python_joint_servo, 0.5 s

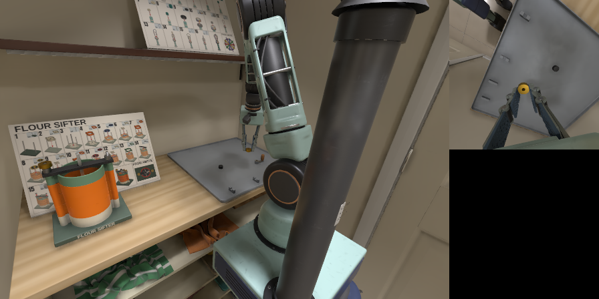R joints -7 23 -48 111 21 44 -6, 428 -274 140, 12 -14 -98, 71 70 -1, 25. Torso joints 345. Base. Camera -167 374 499, 70 -59 -40, -63 -78 6
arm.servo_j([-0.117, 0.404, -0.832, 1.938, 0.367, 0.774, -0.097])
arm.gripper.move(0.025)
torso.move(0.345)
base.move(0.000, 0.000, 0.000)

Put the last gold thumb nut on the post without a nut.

arm.servo_j([-0.414, 0.222, -0.822, 2.040, 0.169, 0.793, 0.093])
arm.gripper.move(0.000)
